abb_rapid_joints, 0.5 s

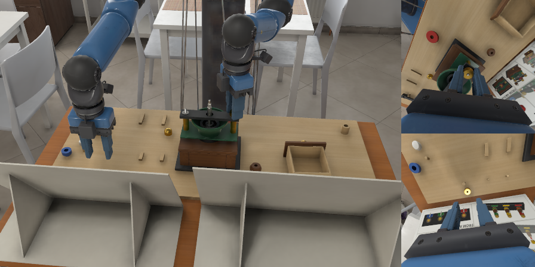R joints 5 43 44 0 -87 -5, 665 -267 125, 0 0 -100, 0 100 0, 39. L joints -19 21 89 0 -110 -45, 527 60 169, 0 1 -100, 90 44 0, 24. Torso joints 800. Base. Camera 1393 53 787, -78 -7 -63, -9 100 0
T_ROB_R: MoveAbsJ [5.1,42.6,44.2,0.0,-86.9,-5.1], vmax, fine, tool0;
T_ROB_R: g_MoveTo 38.7;
T_ROB_L: MoveAbsJ [-19.3,20.7,89.3,-0.3,-110.2,-44.9], vmax, fine, tool0;
T_ROB_L: g_MoveTo 23.6;
Set_torso [800.4];
Set_base [0.0,0.0,0.0];

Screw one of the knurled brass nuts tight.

T_ROB_R: MoveAbsJ [5.1,42.5,44.4,0.1,-87.0,-5.2], vmax, fine, tool0;
T_ROB_L: MoveAbsJ [-19.4,20.9,89.0,0.2,-110.4,-109.8], vmax, fine, tool0;
T_ROB_L: g_MoveTo 0.0;
Set_base [0.0,-0.1,0.0];
